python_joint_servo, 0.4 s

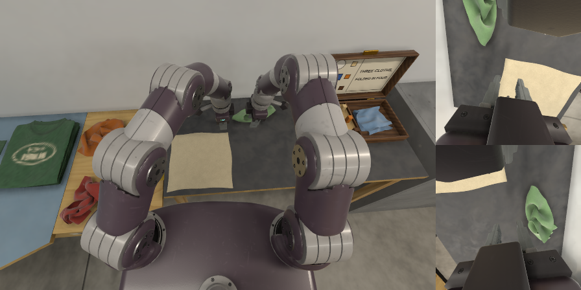R joints -4 38 31 75 6 30 -96, 531 -147 123, 11 6 -99, 99 7 11, 35. L joints -24 43 29 67 1 33 -62, 520 -21 123, 12 -6 -99, -99 -8 -11, 35. Torso joints 831. Base. Head 0 60. Camera 11 -1 830, 49 0 -87, 0 -100 0
right.servo_j([-0.064, 0.662, 0.544, 1.307, 0.106, 0.518, -1.672])
right.gripper.move(0.035)
left.servo_j([-0.426, 0.746, 0.513, 1.165, 0.013, 0.582, -1.077])
left.gripper.move(0.035)
torso.move(0.831)
base.move(0.000, 0.000, 0.000)
head.move(-0.001, 1.051)

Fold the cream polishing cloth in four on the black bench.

base.move(-0.002, 0.008, 0.000)
